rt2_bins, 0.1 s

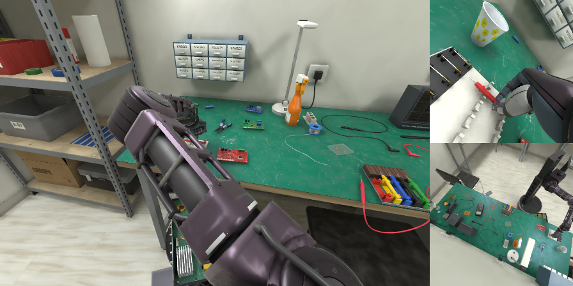R 514 -513 27, -10 -5 -99, 41 -91 0, 0, tips 13 32 105, 14 47 105, 6 37 58, -8 34 52, -18 33 47. Base. Head -54 36. Camera 85 -55 443, 49 -66 -57, -81 -59 0

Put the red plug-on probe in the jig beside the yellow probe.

0 124 127 138 128 131 128 255 128 128 128 128 127 129 128 128 127 128 128 127 128 128 127 128 128 128 128 128
